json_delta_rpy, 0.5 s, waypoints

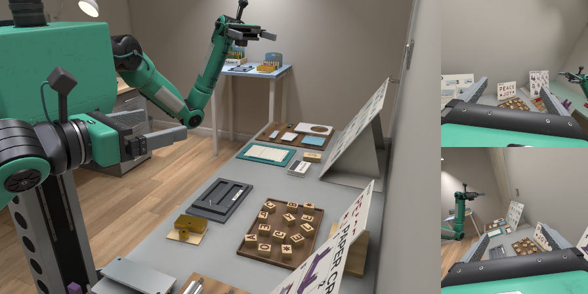R 544 -125 377, 28 96 -7, 96 -28 0, 110. L 436 479 447, 82 -57 -7, -56 -82 11, 110. Base. Camera 900 -509 562, -48 78 -41, 86 51 -3

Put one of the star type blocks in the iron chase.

{"right": {"position": {"x": 0.8, "y": 0.7, "z": -0.2}}, "left": {"position": {"x": 0.8, "y": 0.7, "z": -0.5}}, "base": {"forward": -24.3, "left": 129.2, "turn_left": -6.2}}
